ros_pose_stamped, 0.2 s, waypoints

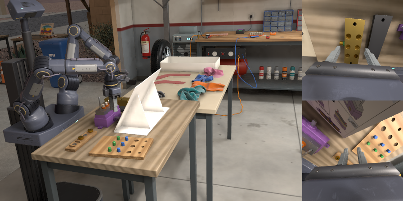R 554 -125 156, -1 0 -100, 79 -61 -1, 27. L 347 320 80, 0 0 -100, -3 -100 0, 74. Base. Camera 1300 -1497 723, -34 88 -33, 94 34 -6
right_pose: {position: {x: 0.5539, y: -0.1250, z: 0.1555}, orientation: {x: -0.897, y: -0.441, z: 0.003, w: 0.001}}
right_gripper: {position: 0.0265}
left_pose: {position: {x: 0.3468, y: 0.3202, z: 0.0805}, orientation: {x: 1.000, y: -0.014, z: 0.002, w: 0.001}}
left_gripper: {position: 0.0739}
base: {forward: 0.0000, left: 0.0000, turn_left: 0.000}

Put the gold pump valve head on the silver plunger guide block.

right_pose: {position: {x: 0.5811, y: -0.1704, z: 0.1357}, orientation: {x: -0.898, y: -0.441, z: 0.002, w: -0.001}}
left_pose: {position: {x: 0.3470, y: 0.3204, z: 0.0804}, orientation: {x: 1.000, y: -0.014, z: 0.002, w: 0.000}}
base: {forward: 0.0000, left: -0.0001, turn_left: 0.000}
